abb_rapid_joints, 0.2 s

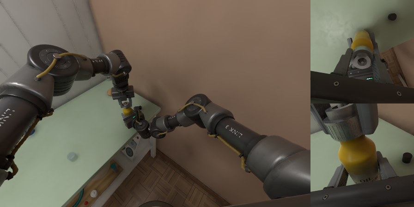R joints 69 -4 -135 65 26 -45 -77, 657 102 67, 83 48 -30, 50 -87 0, 53. L joints 96 -3 -128 52 -61 27 -26, 648 97 150, 0 0 -100, 6 -100 0, 41. Torso joints 884. Base. Camera 129 -10 700, 68 -8 -73, -12 -99 0
T_ROB_R: MoveAbsJ [68.6,-3.6,-134.8,65.1,25.7,-44.7,-76.8], vmax, fine, tool0;
T_ROB_R: g_MoveTo 52.7;
T_ROB_L: MoveAbsJ [96.2,-2.8,-128.1,52.5,-61.2,27.3,-26.2], vmax, fine, tool0;
T_ROB_L: g_MoveTo 41.0;
Set_torso [884.0];
Set_base [0.0,0.0,0.0];

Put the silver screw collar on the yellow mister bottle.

T_ROB_R: MoveAbsJ [68.7,-3.6,-134.8,65.2,25.6,-44.6,-76.8], vmax, fine, tool0;
T_ROB_R: g_MoveTo 42.9;
T_ROB_L: MoveAbsJ [96.4,-2.7,-128.8,53.6,-60.1,26.8,-51.5], vmax, fine, tool0;
T_ROB_L: g_MoveTo 31.5;
Set_base [-0.1,0.0,0.0];
